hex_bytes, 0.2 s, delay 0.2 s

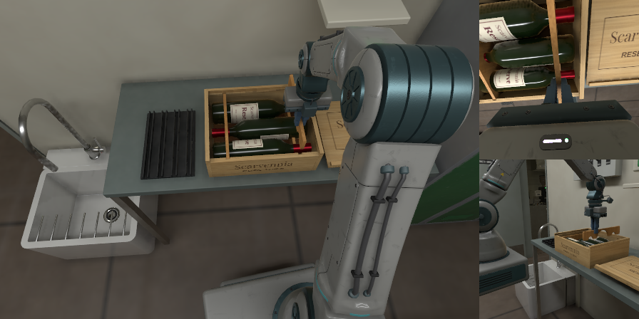R 163 663 478, 0 100 0, 100 0 6, 8. Base. Camera 824, -1 88 47, 100 1 0

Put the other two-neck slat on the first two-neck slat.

8098018878017F27FFFFF800800800
